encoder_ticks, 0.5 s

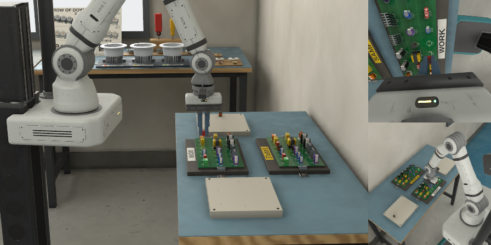R joints 3 30 126 -1 24 79, 480 -24 81, 1 -1 -100, -99 -16 0, 8. Torso joints 546. Base. Camera 670 -1866 680, -13 95 -29, 99 13 -1
2082,2385,3480,2037,2323,2942,8,546,0,0,2048

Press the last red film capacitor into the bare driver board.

2073,2437,3481,2041,2270,2948,0,546,0,0,2048
